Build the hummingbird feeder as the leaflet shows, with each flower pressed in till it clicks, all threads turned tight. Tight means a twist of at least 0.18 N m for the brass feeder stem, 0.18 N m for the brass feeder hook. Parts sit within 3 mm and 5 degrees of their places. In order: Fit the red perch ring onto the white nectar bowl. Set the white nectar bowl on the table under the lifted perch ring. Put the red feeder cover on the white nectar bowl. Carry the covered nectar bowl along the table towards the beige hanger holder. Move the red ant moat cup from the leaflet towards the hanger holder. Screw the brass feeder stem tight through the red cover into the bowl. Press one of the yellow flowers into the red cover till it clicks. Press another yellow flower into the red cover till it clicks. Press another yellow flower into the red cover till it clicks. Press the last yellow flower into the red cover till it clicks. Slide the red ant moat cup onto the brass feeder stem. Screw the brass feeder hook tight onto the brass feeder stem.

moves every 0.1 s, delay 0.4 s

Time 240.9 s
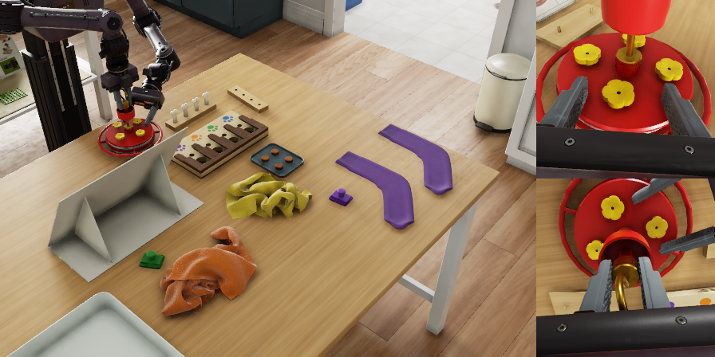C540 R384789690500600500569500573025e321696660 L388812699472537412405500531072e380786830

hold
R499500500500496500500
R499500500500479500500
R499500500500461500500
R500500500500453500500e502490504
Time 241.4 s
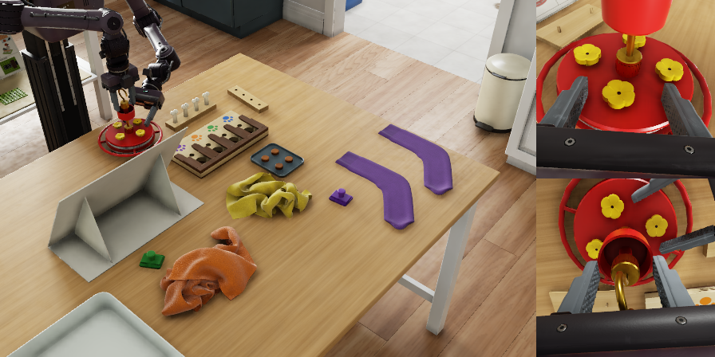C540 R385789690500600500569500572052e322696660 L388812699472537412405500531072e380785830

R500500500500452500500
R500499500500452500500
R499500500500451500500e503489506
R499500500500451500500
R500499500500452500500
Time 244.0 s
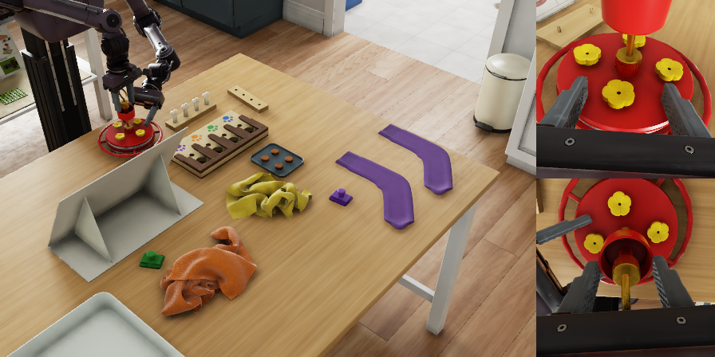C540 R385789690499600500447500415046e324682668 L388812699472537412405500531072e380786830

R500500500500504500500
R500500500500521500500
R500500500500539500500
R500500500500547500500
R500500500500548500500e498511493
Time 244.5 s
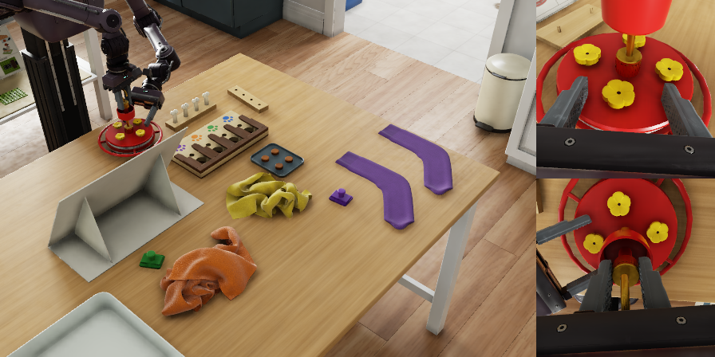C540 R384789690499600500447500415025e324682668 L388812699472537412405500531072e380786830

R500500500500548500500
R500500500500549500500
R500500500500549500500e500510496
R500500500499549500500
R500500500499548500500
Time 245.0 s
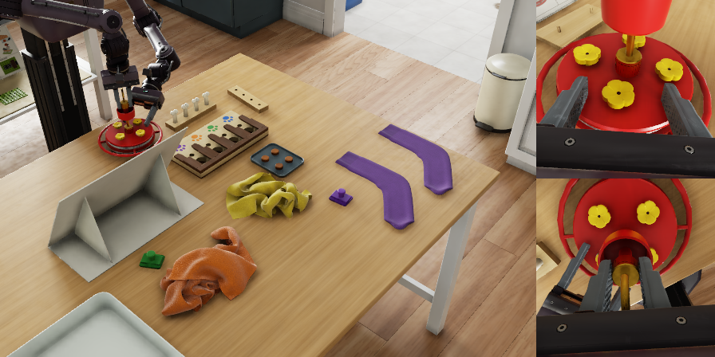C540 R384789690499600500403500476025e323687664 L388812699472537412405500531072e380786830

R500500500500548500500
R500500500500549500500e499507497
R500500500500549500500e501498501
R500500500500548500500e501498501
R500500500500548500500e501502500
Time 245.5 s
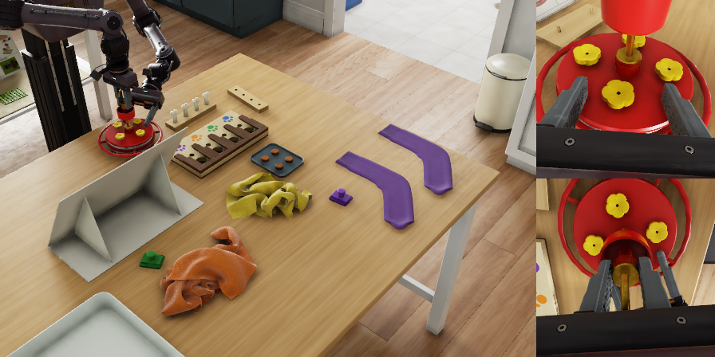C540 R384789690500600500423500563025e322693661 L388812699472537412405500531072e380785830

R500500500500549500500e501499501
R500500500500549500500
R500500500500548500500e501506499
R500500500500545500500
R500500500500528500500
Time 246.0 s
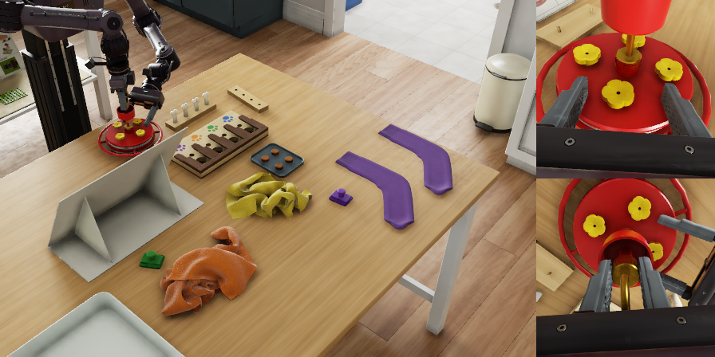C540 R384790690500600500504500600025e322695661 L388812699472537412405500531072e380785830

R500500500500510500500
hold
hold
R500500500500500500527
hold
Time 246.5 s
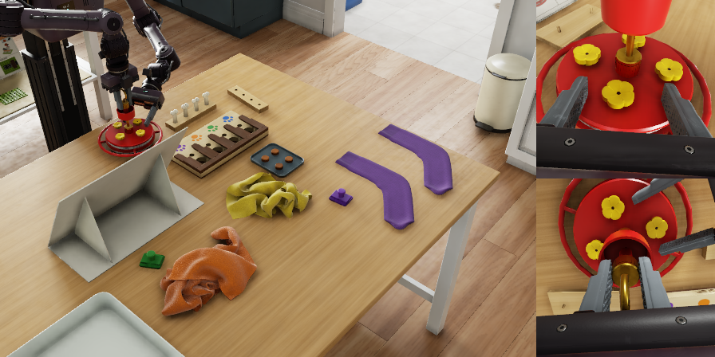C540 R384790690500600500569500573025e321697660 L388812699472537412405500531072e380785830

hold
hold
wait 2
R499500500500496500500
R499500500500477500500
R499500500500458500500e502490504
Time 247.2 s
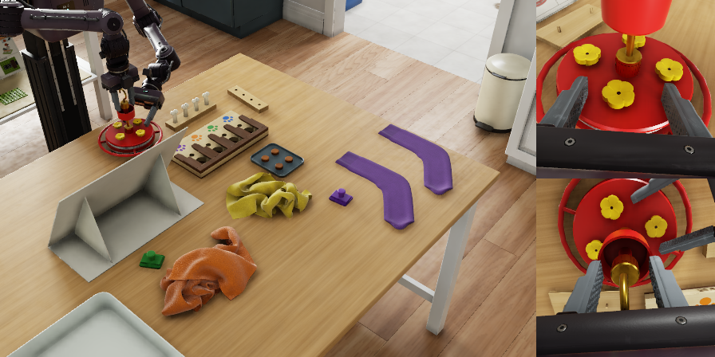C540 R385790690500600500569500572052e321697660 L388812699472537412405500531072e380785830

R500500500500449500500
R500499500500447500500
R500500499500447500500e502489505
R499500499500447500500
R500499500500447500500
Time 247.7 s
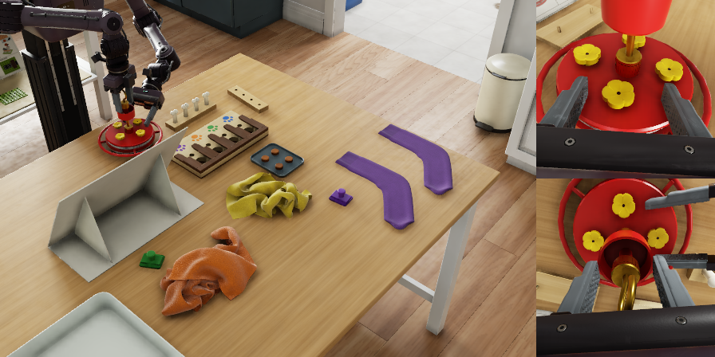C540 R384790690500600500532500595052e322695661 L388812699472537412405500531072e380785830

R500500501500448500500e503489506
R499500500500448500500
R499500500500447500500e503486508
R499500500500447500500
R500500500500447500500
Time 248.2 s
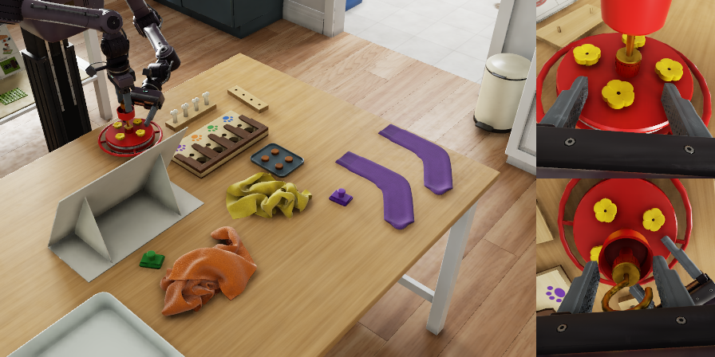C540 R385790690500600500437500577052e322690663 L388812699472537412405500531072e380785830

R500500500501448500500
R500500500501448500500e501496503
R500499499500447499500e500501500
R499499499500447499500e499501499
R499500499500448500500e500503498
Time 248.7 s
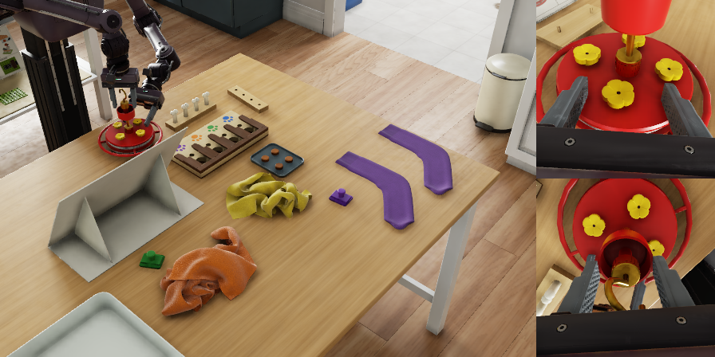C540 R384790690499600500401499488052e324683667 L388812699472537412405500531072e380785830

R500500500500448500500
R500500500500447500500e501502500
R499500500500447500500
R499500500500448500500e500502499
R500499500500447500500
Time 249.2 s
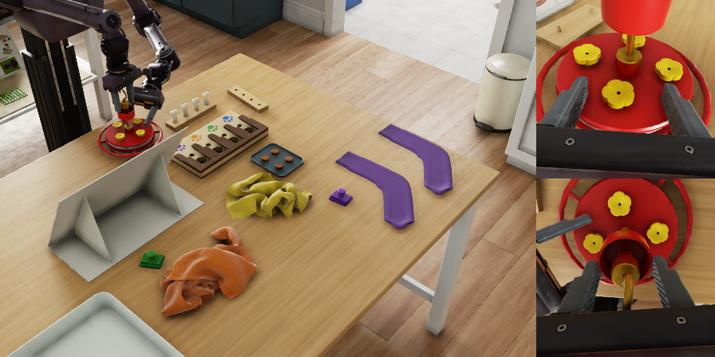C540 R384790690500600500457500410052e324682668 L388812699472537412405500531072e380785830

R499500499501447500500e500502499
R499500500501447500500
R499501500500448500500e501502499
R500500500500447500500
R500500500500447500500e500502499
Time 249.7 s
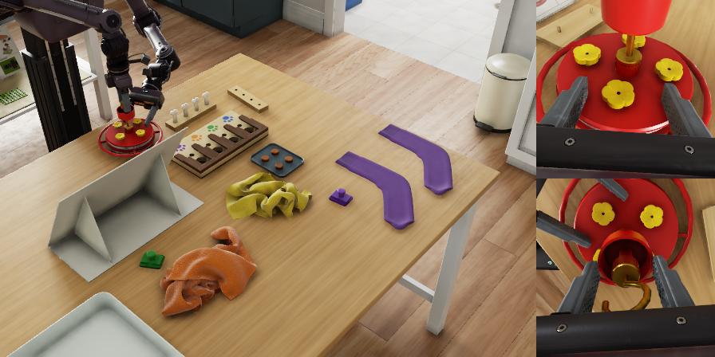C540 R385790690500600500554500416052e324681668 L388812699472537412405500531072e380785830

R500499500500448500500
R499500500501448500500
R500498499500451500500
R499490500500469500500
R499483500
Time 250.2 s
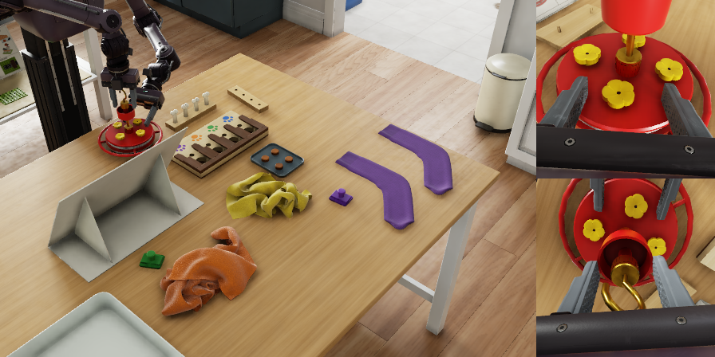C540 R385790690500600500600500501052e324682668 L388812699472537412405500531072e380785830

R499488500
R499496500500500500500
hold
R500500499500500500460
R500500499500500500460
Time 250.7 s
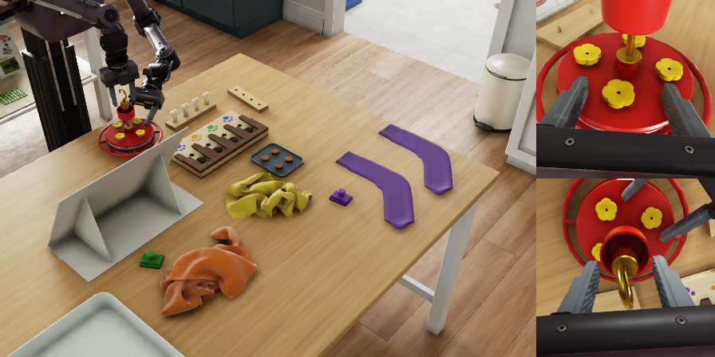C540 R385785690500600500584500555052e323676671 L388812699472537412405500531072e380785830

R500500500500500500460
R499500500500500500460
R499500500500500500468
hold
hold
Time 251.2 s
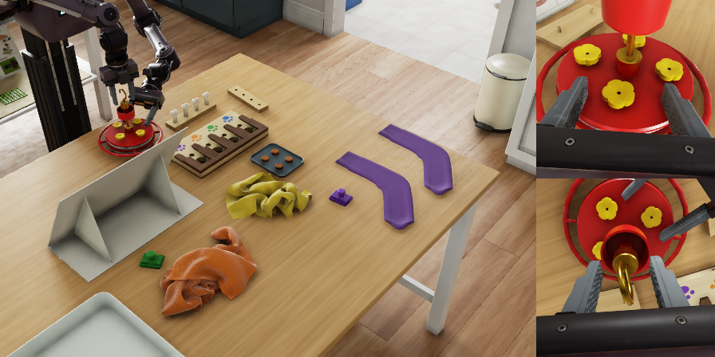C540 R385785690500600500583500555039e323676671 L388812699472537412405500531072e380785830

hold
hold
hold
R500500500500504500500
R500500500500521500500
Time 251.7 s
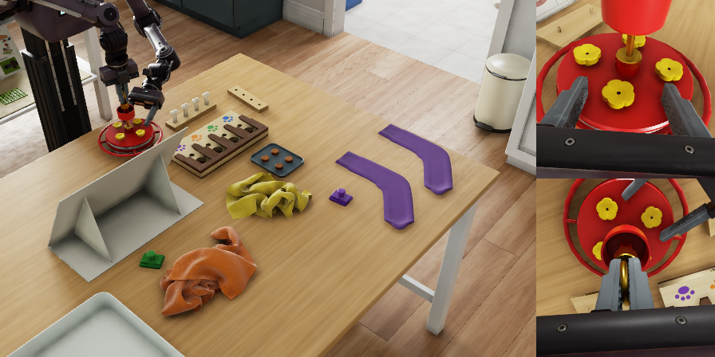C540 R384785690500600500583500555005e323676671 L388812699472537412405500531072e380785830

R500500500500538500500
R500500500500546500500
R500500500500548500500
R500500500500548500500
R500500500500548500500
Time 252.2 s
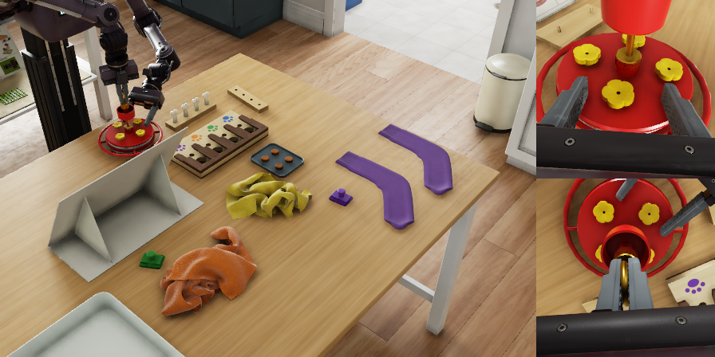C540 R384785690500600500593500536005e322677670 L388812699472537412405500531072e380785830

R500500500500548500500
R500500500500548500500e501509496
R500500500500548500500
R500500500500548500500
R500500500500548500500
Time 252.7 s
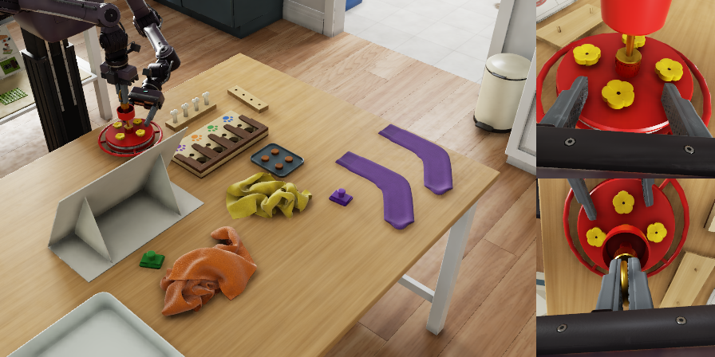C540 R384785690500600500585500448005e321683665 L388812699472537412405500531072e380785830

R500500500500548500500
R500500500500548501500e501508497
R500500500500548500500e502500501
R500500500500548500500e502498502
R500500500500546501500
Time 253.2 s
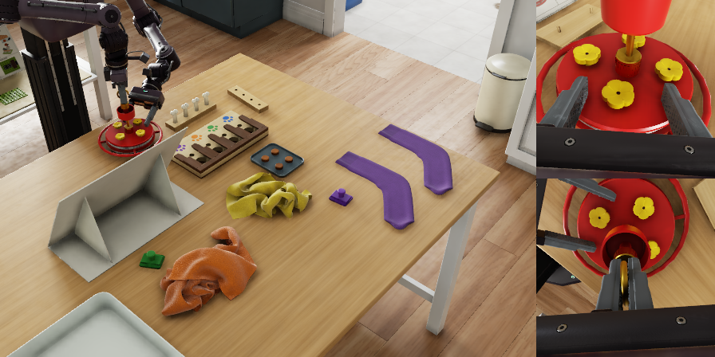C540 R384785690500600500510500401005e321689662 L388812699472537412405500531072e380785830

R500500500500538500500e501502500
R500500500500530500500e502495503
R500500500500527500500
R500500500500527500500
R500500500500528500500
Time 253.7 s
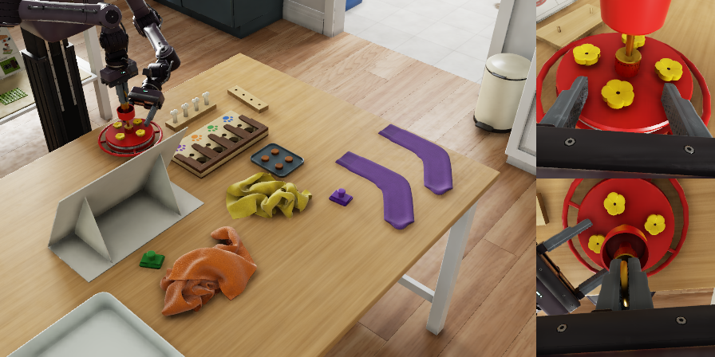C540 R384785690500600500430500429005e321691662 L388812699472537412405500531072e380785830

R500500499500526500500e500503499
R500500499500516500500
hold
hold
R500500499500502500540 L499502503
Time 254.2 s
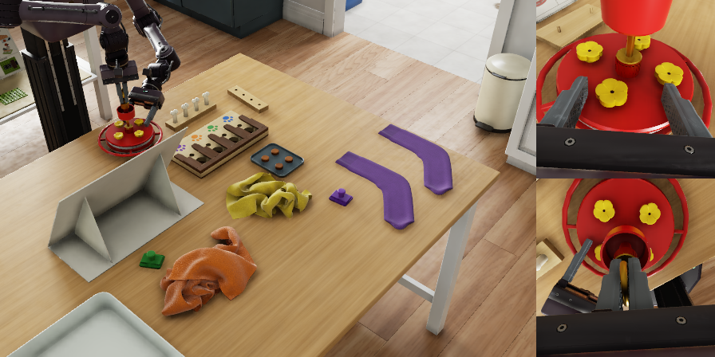C540 R384785690500600500404500472005e321692661 L388812699472537412405500531072e380785830

R500500499500501500540 L499492505
R499500499500501500540 L503485512
R498500501500501500540 L507482523
R498500502500500500540 L510486535e502489528
R498500502500500500540 L513490543e500485534
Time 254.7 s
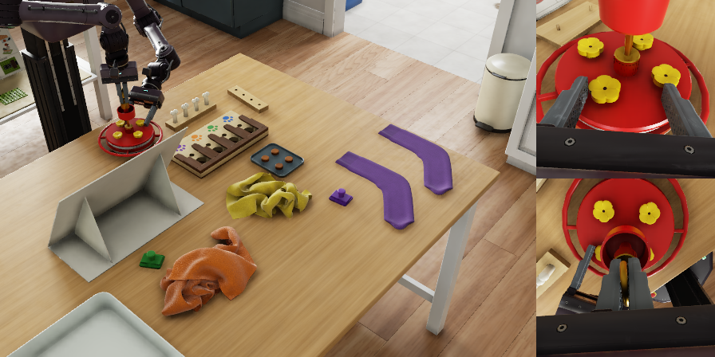C540 R385785690500600500402500481005e321692661 L388812699472539413405500531072e381785830

R498500501500500500540 L514492547e501481537
R499497501500500500540 L513493543e501480534
R499481500500500500533e498482507 L508495526e501488519
R499463500e494465513 L502498508
R499455500e491464514
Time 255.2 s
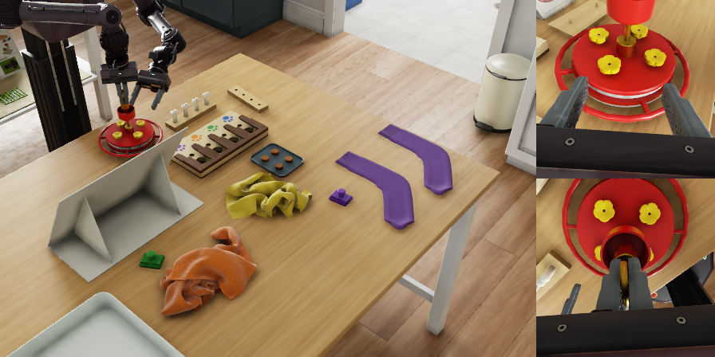C540 R385785690500600500402500481012e321692661 L393805716472541413405500530072e382780843

R499455500e491467515
R499455500e491469517
R499458500e491472517
R498474500e495483511
hold
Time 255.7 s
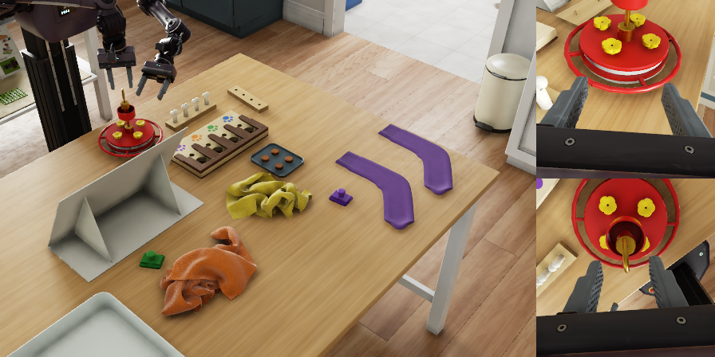C540 R385769690500600500402500481048e318680665 L396803726472541413405500531072e382775853

R499500500 L499500500
hold
hold
hold
R497499501
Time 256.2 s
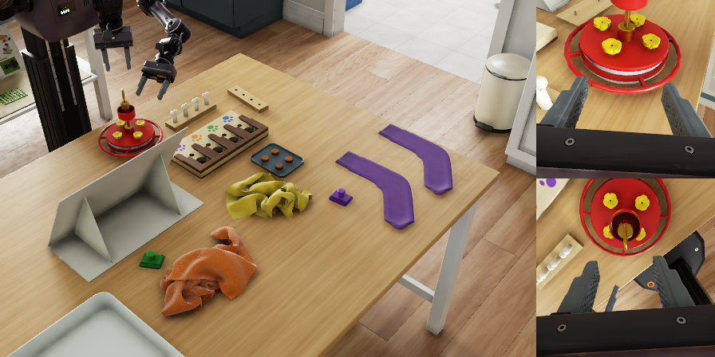C540 R385755690500600500402500481052e313668672 L396803726472541413405500531072e382774852

hold
hold
hold
hold
R498500501
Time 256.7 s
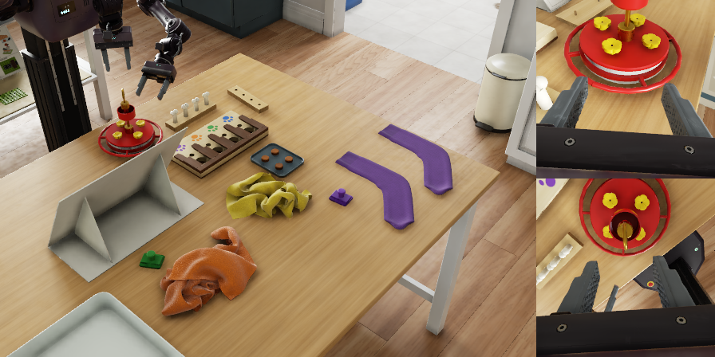C540 R384755690500600500402500481052e313668672 L396803726472541413405500531072e382774853

hold
hold
hold
hold
hold
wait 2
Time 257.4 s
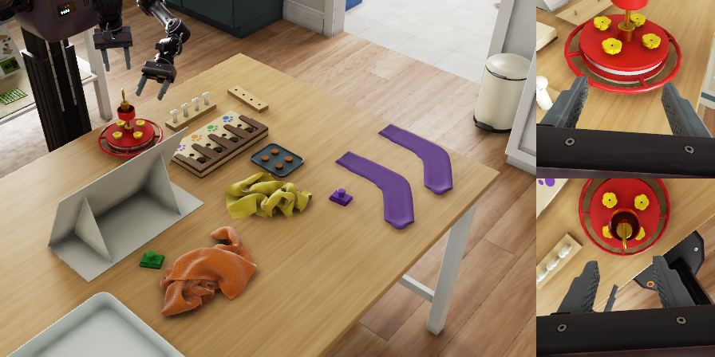C540 R384755690500600500402500481052e313668671 L396803726472541413405500531072e382774853

hold
hold
hold
hold
hold
